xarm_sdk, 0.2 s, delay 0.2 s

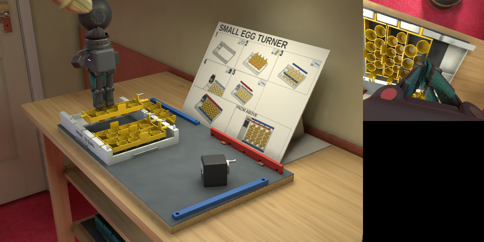R 719 -315 113, 0 0 -100, 33 95 0, 2. Camera -108 -1208 573, 73 56 -40, 60 -80 -2
arm.set_servo_cartesian([719.3, -315.0, 113.2, -179.9, -0.2, 161.0])
arm.set_gripper_position(12)

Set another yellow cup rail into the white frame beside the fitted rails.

arm.set_servo_cartesian([717.2, -315.3, 91.0, -179.9, -0.2, 160.9])
arm.set_gripper_position(0)
